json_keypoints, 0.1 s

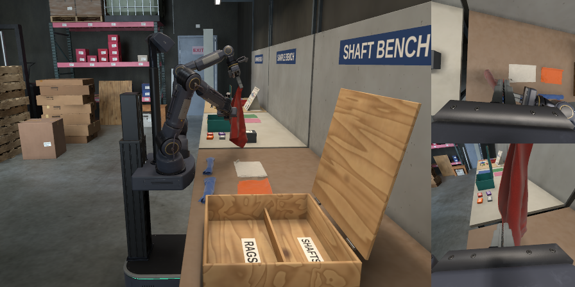R 385 157 1058, 17 89 -44, 98 -18 0, 2. L 458 223 1234, 34 -22 -92, -4 -97 22, 2. Base. Camera 296 -1852 1374, 0 97 -23, 100 0 -1
{"right": {"points": [364.7, 50.6, 1109.9, 373.8, 158.8, 1057.7, 395.3, 154.8, 1057.7]}, "left": {"points": [417.7, 250.1, 1343.4, 457.6, 212.6, 1236.1, 458.5, 234.0, 1231.2]}, "base": [0.0, 0.0, 0.000]}

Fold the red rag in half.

{"right": {"points": [367.5, 47.7, 1120.5, 374.8, 151.0, 1059.0, 394.5, 147.6, 1059.0]}, "left": {"points": [415.0, 253.8, 1338.3, 456.7, 225.0, 1229.1, 454.5, 244.4, 1224.9]}}
